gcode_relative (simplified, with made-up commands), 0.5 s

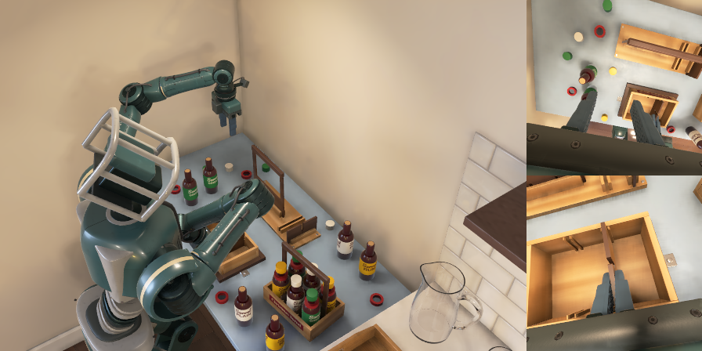R 316 59 59, 62 -1 -79, -1 -100 0, 5. L 490 281 326, 0 0 -100, 0 -100 0, 50. Base. Camera -226 -1058 1440, 40 63 -66, 84 -55 -2

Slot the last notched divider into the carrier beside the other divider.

T1 G91 G1 X-0.1 Y0.1 Z5.5 A0.0 B0.0 C0.0 S18.1
T2 G91 G1 X-3.6 Y-61.3 Z-35.7 A0.0 B0.0 C0.0 S39.0
